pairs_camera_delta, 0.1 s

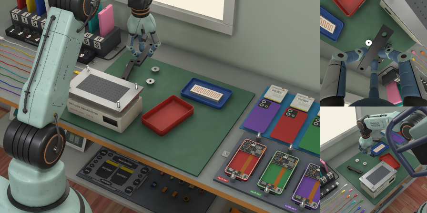R -58 -184 1789, 2 75 66, -92 -24 30, 25, tips 0 -24 146, 16 10 144, -15 11 144. Base. Camera 1222, -2 -75 -66

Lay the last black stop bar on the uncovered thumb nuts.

position x=+15 y=-27 z=+37 rotation rx=+0.4 ry=-2.5 rz=-2.5 grip=-15 thumb thumb_x=+0 thumb_y=+6 thumb_z=-2 index index_x=-2 index_y=-3 index_z=-1 middle middle_x=+3 middle_y=-3 middle_z=-2
